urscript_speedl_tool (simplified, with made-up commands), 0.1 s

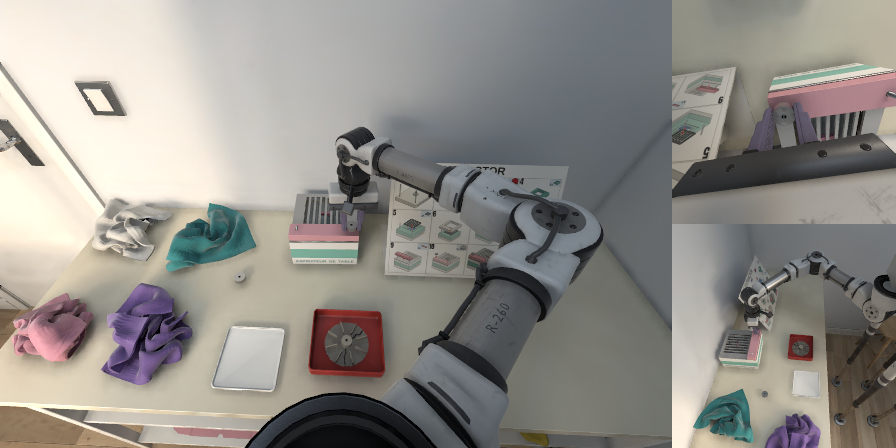R 39 544 528, 0 100 0, -100 0 -5, 27. Base. Head 2 46. Camera 682, 0 72 70, 100 0 0

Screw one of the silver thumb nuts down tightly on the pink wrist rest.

speedl(in_tool([0.000, 0.000, 0.000, 0.00, 0.00, 2.20]), a=5)
rq_move(216)
set_base([0.000, 0.000, 0.00])
set_head([0.00, 0.00])
